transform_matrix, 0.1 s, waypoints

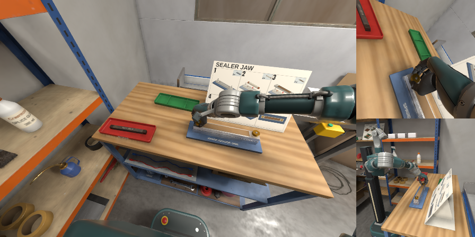R 500 -3 81, 0 0 -100, 79 61 0, 21, tips 13 33 122, 21 68 125, 4 71 125, -12 66 122, -27 68 110. Base. Camera 130 15 518, 65 14 -75, 21 -98 0
matrix: -0.614 0.790 -0.004 0.500 0.790 0.614 0.002 -0.003 0.003 -0.002 -1.000 0.081; gripper: 0.021; thumb: 0.013 0.033 0.122; index: 0.021 0.068 0.125; middle: 0.004 0.071 0.125; ring: -0.012 0.066 0.122; little: -0.027 0.068 0.110
base: 0.000 0.000 0.000

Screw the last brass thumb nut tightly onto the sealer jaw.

matrix: -0.297 0.955 -0.004 0.501 0.955 0.297 -0.007 -0.004 -0.005 -0.006 -1.000 0.081; gripper: 0.005; thumb: 0.017 0.051 0.115; index: 0.020 0.055 0.121; middle: 0.004 0.060 0.122; ring: -0.012 0.064 0.122; little: -0.027 0.066 0.109
